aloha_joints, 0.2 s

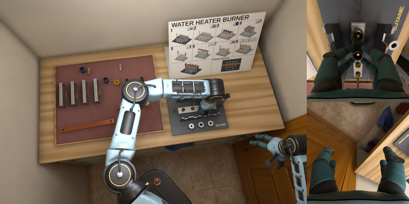R joints 77 18 -71 72 -106 100 141, 547 -78 135, 0 0 -100, 0 100 0, 112, tips 19 -66 131, 19 66 131, -19 66 131, -19 -66 131. L joints 79 45 -90 85 83 -82 95, 526 238 53, 0 1 -100, -58 -82 0, 14, tips 19 15 131, 19 -15 131, -19 -15 131, -19 15 131. Torso joints 713. Base. Camera 150 175 1077, 21 22 -95, 73 -68 0
[1.382, 0.788, -1.574, 1.490, 1.443, -1.432, 1.667, 0.12, 0.019, 0.015, 0.131, 0.019, -0.015, 0.131, -0.019, -0.015, 0.131, -0.019, 0.015, 0.131, 1.349, 0.308, -1.246, 1.252, -1.855, 1.742, 2.456, 1.00, 0.019, -0.066, 0.131, 0.019, 0.066, 0.131, -0.019, 0.066, 0.131, -0.019, -0.066, 0.131, 0.713, 0.000, 0.000, 0.000]

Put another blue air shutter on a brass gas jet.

[1.407, 0.800, -1.558, 1.511, 1.457, -1.468, 1.672, 0.12, 0.019, 0.015, 0.131, 0.019, -0.015, 0.131, -0.019, -0.015, 0.131, -0.019, 0.015, 0.132, 1.349, 0.308, -1.246, 1.253, -1.855, 1.742, 2.456, 1.00, 0.019, -0.066, 0.131, 0.019, 0.066, 0.131, -0.019, 0.066, 0.131, -0.019, -0.066, 0.131, 0.713, 0.000, 0.000, 0.000]
